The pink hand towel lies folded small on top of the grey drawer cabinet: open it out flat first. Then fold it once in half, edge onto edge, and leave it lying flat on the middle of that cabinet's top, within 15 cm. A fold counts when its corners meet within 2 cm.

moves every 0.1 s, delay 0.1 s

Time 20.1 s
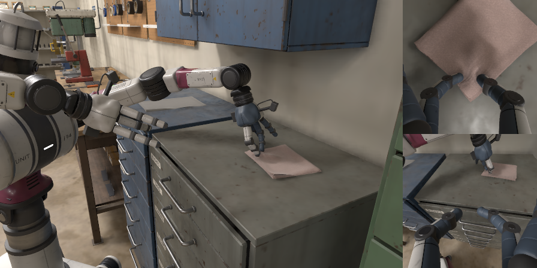C521 R461558425567547557565500424025t500478645i523603629m500520647r477603629e359516345 L543590460532593480449499414020t500520645i523398629m500482647r477397629e458550513

Lm500505500
Lt500495500m500505500
Lt500495500m500505500
Lt500495500m500505500
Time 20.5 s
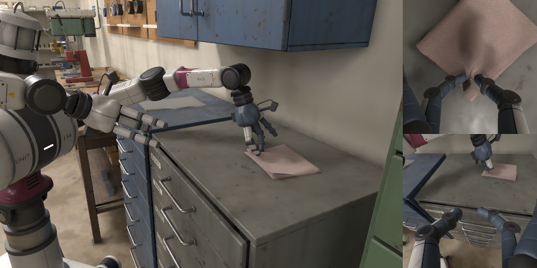C521 R461558425567547557565500424025t500478645i523603629m500520647r477603629e359516345 L543590460532593480449499414011t500516645i523398629m500487647r477397629e458550513

Lt500495500m500505500
Lt500495500m500505500
Lt500495500m500505500
Lt500495500m500506500
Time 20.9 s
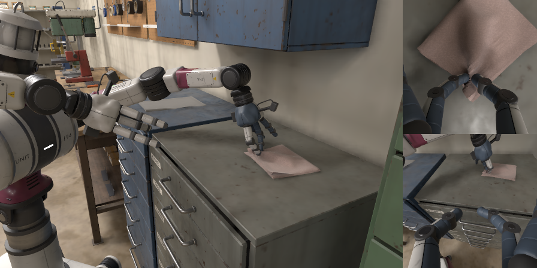C521 R461558425567547557565500424025t500478645i523603629m500520647r477603629e359516345 L543590460532593480449499414000t500511646i523398629m500492647r477397629e458550513

Lt500494500m500506500
Lt500495499m500502499
Lt500486494i500502502m500520490r500501501
Lt500474485i500506505m500537476r500504504
Lt500466477m500548461r500507506
Li500506505r500508506
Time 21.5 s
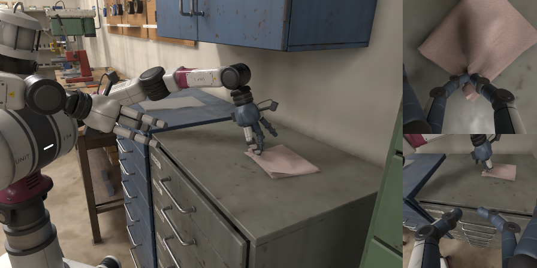C521 R461558425567547557565500424025t500478645i523603629m500520647r477603629e359516345 L543590460532593480449499414000t500509646i523399631m500492648r477398630e458550513

Li500506505r500507505
Li500507505r500506505
Li500507505r500507504
Lr500507504
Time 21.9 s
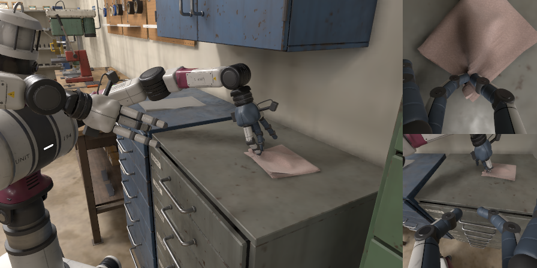C521 R461558425567547557565500424025t500478645i523603629m500520647r477603629e359516345 L543590460532593480449499414000t500509646i523408638m500493647r477407637e458550513

Li500506504r500507504
Lr500507504
Lr500507504
Lr500506503
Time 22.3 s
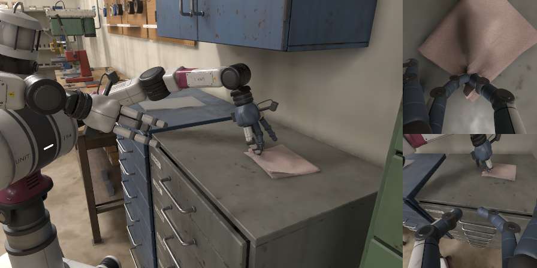C521 R461558425567547557565500424025t500478645i523603629m500520647r477603629e359516345 L543590460532593480449499414000t500509646i523413641m500493647r477415642e458550513

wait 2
Li500499499r500503501
Lr500503501
Li500500499
Li500502501
Li500504502
Li500505503
Li500504502
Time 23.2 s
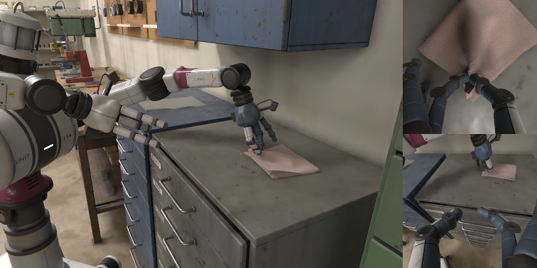C521 R461558425567547557565500424025t500478645i523603629m500520647r477603629e359516345 L543590460532593480449499414000t500509646i523417643m500493647r477420644e458550512

hold
hold
Li500501500
hold
Li500501500
Li500501500
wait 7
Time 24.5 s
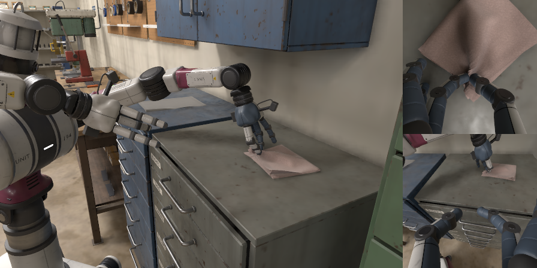C521 R461558425567547557565500424025t500478645i523603629m500520647r477603629e359516345 L543590460532593480449499414000t500508645i523422645m500493648r477420644e458550512

hold
hold
hold
hold
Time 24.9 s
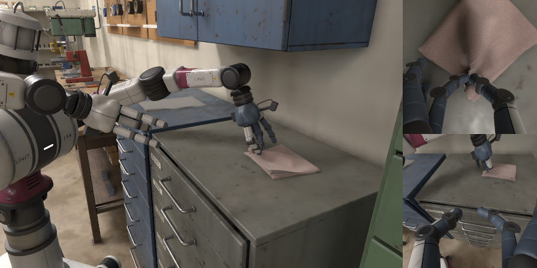C521 R461558425567547557565500424025t500478645i523603629m500520647r477603629e359516345 L543590460532593480449499414000t500508645i523422645m500493648r477420644e458550512

hold
hold
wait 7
L500497500499499496500
L498492501498499492500
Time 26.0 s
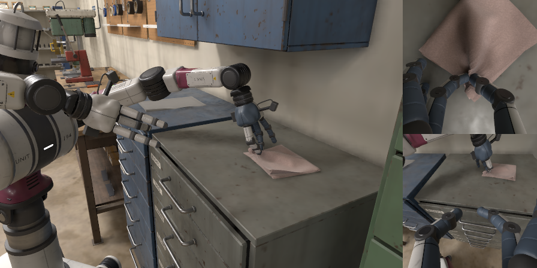C521 R461558425567547557565500424025t500478645i523603629m500520647r477603629e359516345 L543590460532593480449499414000t500508645i523422645m500493648r477420644e458550512

L496487503497499489500
L494484504497499488500t500470481i500501500m500544466r500501501
L491480504498499486500t500475485i500502501m500539474r500503501
L489478505499499485500t500480490i500504502m500531482r500505502
